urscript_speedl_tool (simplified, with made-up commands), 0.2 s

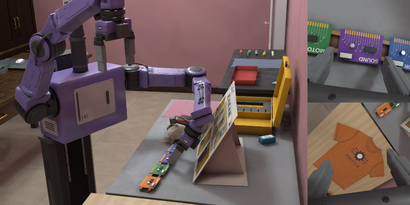R -117 268 1142, 0 100 0, 69 0 72, 94. L 54 726 1471, -51 84 19, 35 0 94, 84. Base. Camera 756, -1 32 95, 100 4 0

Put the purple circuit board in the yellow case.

right: speedl(in_tool([0.000, 0.000, 0.000, 0.00, 0.00, 0.00]), a=5)
right: rq_move(0)
left: speedl(in_tool([-0.009, 0.001, 0.012, 0.00, 0.00, 0.00]), a=5)
left: rq_move(26)
set_base([0.000, 0.000, 0.00])
